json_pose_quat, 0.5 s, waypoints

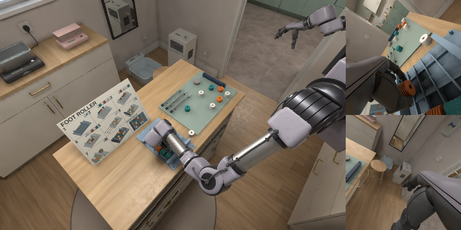R 487 -386 1201, 0 0 -100, 100 0 0, 96, tips 15 -12 123, 26 105 124, 5 106 125, -16 106 122, -40 102 103. L 451 466 916, 32 10 -94, -44 90 -5, 18, tips 15 -23 124, 22 -68 125, 5 -45 63, -12 -43 56, -28 -40 51. Base. Camera -32 679 1837, 50 -29 -81, -50 -86 0
{"right": {"position": [0.487, -0.386, 1.201], "rotation": [0.000, 0.707, 0.707, 0.000], "gripper": 0.096, "thumb": [0.015, -0.012, 0.123], "index": [0.026, 0.105, 0.124], "middle": [0.005, 0.106, 0.125], "ring": [-0.016, 0.106, 0.122], "little": [-0.040, 0.102, 0.103]}, "left": {"position": [0.451, 0.466, 0.916], "rotation": [0.168, -0.227, 0.959, 0.011], "gripper": 0.018, "thumb": [0.015, -0.023, 0.124], "index": [0.022, -0.068, 0.125], "middle": [0.005, -0.045, 0.063], "ring": [-0.012, -0.043, 0.056], "little": [-0.028, -0.040, 0.051]}, "base": [0.000, 0.000, 0.000]}

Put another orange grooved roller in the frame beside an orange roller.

{"left": {"position": [0.449, 0.467, 0.895], "rotation": [0.231, -0.220, 0.948, 0.018], "gripper": 0.003, "thumb": [0.017, -0.035, 0.122], "index": [0.021, -0.057, 0.122], "middle": [0.005, -0.045, 0.062], "ring": [-0.012, -0.043, 0.055], "little": [-0.027, -0.040, 0.051]}}
